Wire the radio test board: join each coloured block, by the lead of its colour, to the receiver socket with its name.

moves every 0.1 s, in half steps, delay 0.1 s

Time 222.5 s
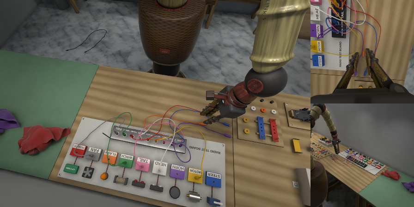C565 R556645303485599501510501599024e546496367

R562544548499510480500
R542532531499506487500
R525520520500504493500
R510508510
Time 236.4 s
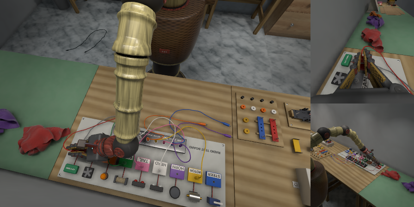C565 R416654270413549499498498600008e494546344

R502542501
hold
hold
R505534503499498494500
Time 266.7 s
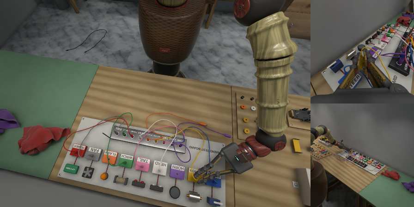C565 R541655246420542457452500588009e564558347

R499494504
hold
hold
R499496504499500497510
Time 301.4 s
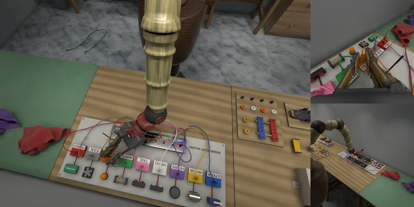C565 R451658264429550450441498581018e506531350

hold
R505490506498500499500
R514482512497500498500
R525466520498502496500
R534454528499506497500
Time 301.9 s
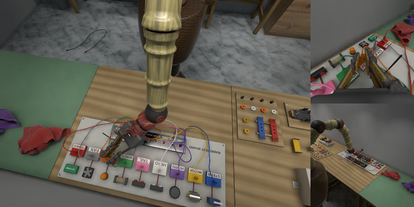C565 R452656265430550449441499581018e507529350

R539434532502514497500
R532426534503522495500
R506424523503530495500
R476438517503534495500
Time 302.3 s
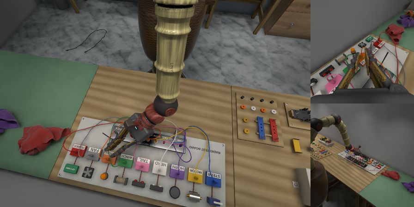C565 R459645270427552455447500585018e513518354

R447460502502532497500
R431484494501528498500
R432510492499520502500
R442524492498512503500
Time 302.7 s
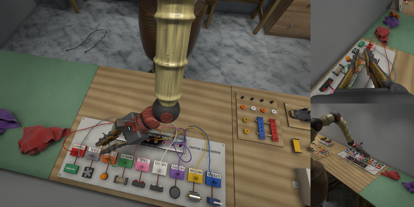C565 R451637272421554472466500594018e511515354

R457534495498506506500
R466536493498502506500
R473538496
R478532497498498503500
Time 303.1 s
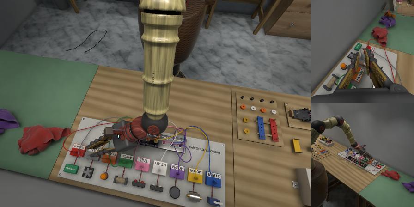C565 R442644269418552477472499596018e507524350

R484520499
R489512502499500502500
R494502501499500502500
hold
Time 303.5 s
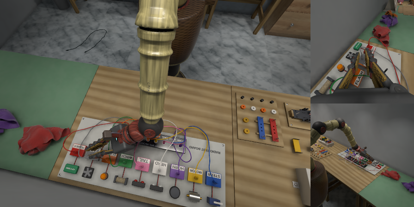C565 R438649269417550476472500596018e505530348

hold
hold
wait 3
R494502501
R488506499
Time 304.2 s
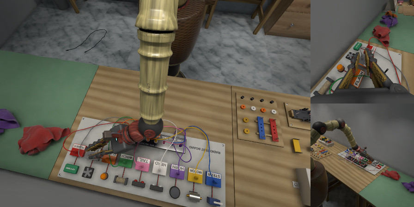C565 R438650269417550476472500596018e505530348

R480514498
R475516495
R476514496
R482506497
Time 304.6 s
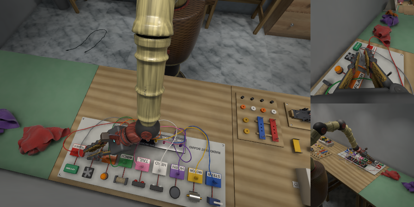C565 R435653268417550476472500596018e503533347

hold
R496496502
R499496502
hold
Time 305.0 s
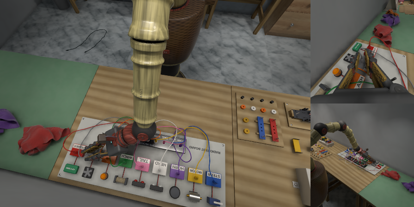C565 R433654267417550476472500596018e501535347

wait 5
R501496503500500500482
R502496504
hold
hold
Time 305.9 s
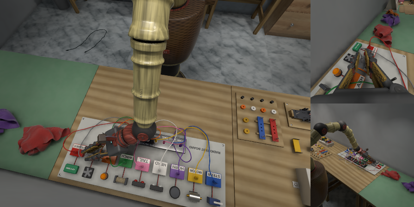C565 R433654267417550476472500596018e501535347

hold
hold
hold
hold
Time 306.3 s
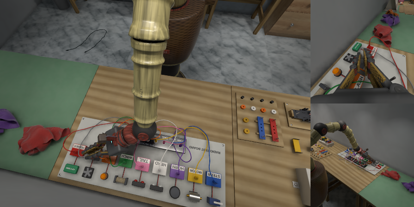C565 R433654267417550476472499596009e501535347

R500504500
R500512500
R498520499
R498530499
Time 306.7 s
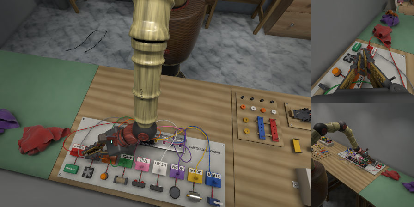C565 R433654267416549476472499596008e501536346

R498536499
R502536501
R503538502
hold
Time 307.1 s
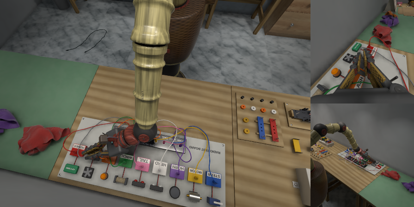C565 R432655267415548477473499596008e501539345

hold
R501516503
R498498503
R498494503
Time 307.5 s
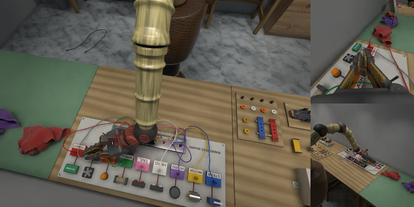C565 R432655267415547477473499596008e501540345

hold
hold
R501496503497500498510
hold
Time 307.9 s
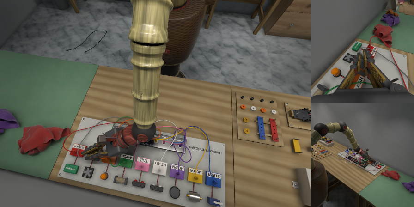C565 R432655267417550476472499596008e501537346

hold
hold
hold
hold
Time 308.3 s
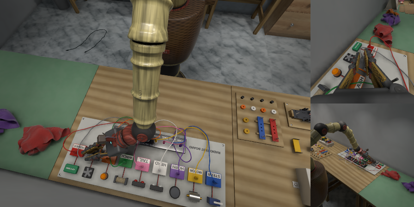C565 R432655267417550476472500596018e501536346

hold
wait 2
R509490504
R519480508
R540464513
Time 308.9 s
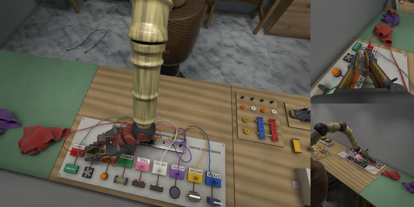C565 R433655267417550476472500596018e501536347

R552450519501500496506
R571434524504500491500
R576420528505500486512
R577420536505496486500
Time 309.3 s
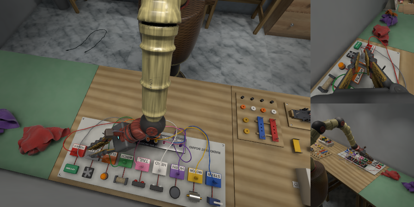C565 R443646270418553476472500596018e507525350

R571430549505490486500
R562450565504482491500
R551464577502476494500
R546478588501470498500
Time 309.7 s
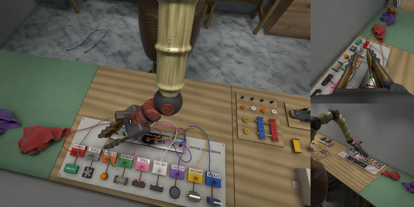C565 R458633279425560472465500594030e513505360

R545482589500468500500
R544484591501468503500
R544486591499468502500
R544486591499468502500e503464556
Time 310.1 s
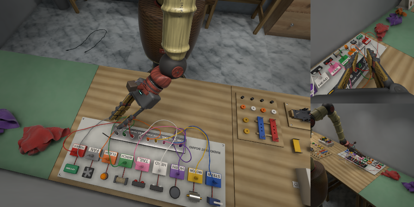C565 R467629296433559456445500584030e516493373

R543486593500468500500e500466556
R542484590499468502500e497470557
R542486590499468502500e497474557
R540486583499470502500e496478551
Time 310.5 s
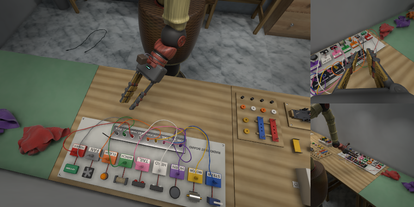C565 R476626314444558441428500569030e516486386

R535486573500474500500e495482543
R524492553500482500500
R514492532500488500500
R504496515500494500500
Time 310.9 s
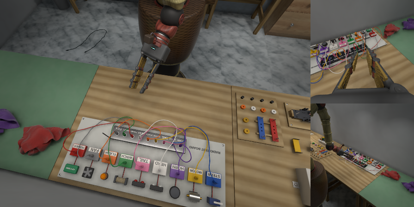C565 R484624329455558432417500555030e516482396

hold
hold
R499496502
hold
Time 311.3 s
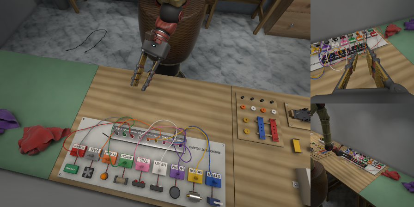C565 R484624331457558431415500553030e516481397

hold
hold
hold
hold
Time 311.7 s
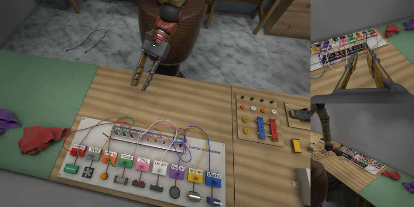C565 R484624331457558431415500553030e516481397

hold
hold
hold
hold
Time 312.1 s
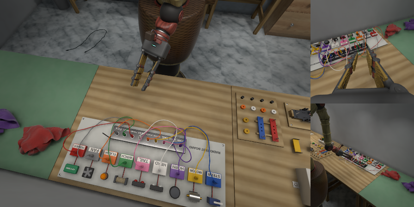C565 R484624331457558431415500553030e516481397

done
